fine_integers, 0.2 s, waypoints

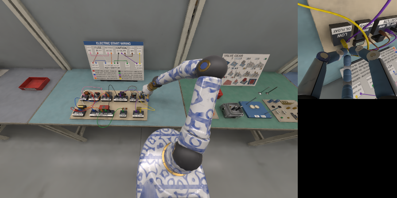R 538 204 95, 27 44 -86, 45 73 52, 7, tips 0 -8 147, 12 6 146, -12 7 146. Base. Head 0 55. Camera 13 151 770, 57 0 -82, 0 -100 0
53795,20360,9476,7822,27844,7737,715,0,-832,14678,1165,607,14646,-1154,656,14634,0,0,0,-2,9603

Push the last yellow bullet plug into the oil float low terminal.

52786,20529,13229,7581,28082,7242,703,0,-841,14635,1201,644,14666,-1132,629,14653,-3,-21,1,-4,9603
